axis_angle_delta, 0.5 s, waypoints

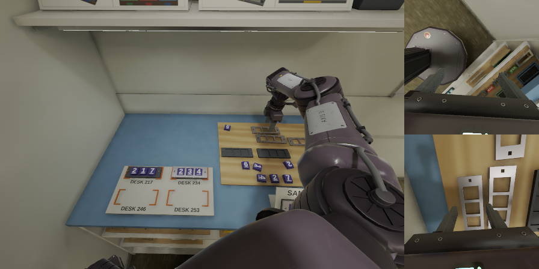R 440 -703 53, 1 -8 -100, -80 59 -5, 58. L 240 121 30, 7 10 -99, 99 7 7, 110. Base. Head -34 46. Camera 119 -49 641, 57 -39 -72, -57 -82 0

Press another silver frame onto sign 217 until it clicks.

right position: 0.1 0.2 -3.0; rotation: -0.60 0.80 -0.07 0.5; gripper: 1.8
left position: 0.0 0.0 0.0
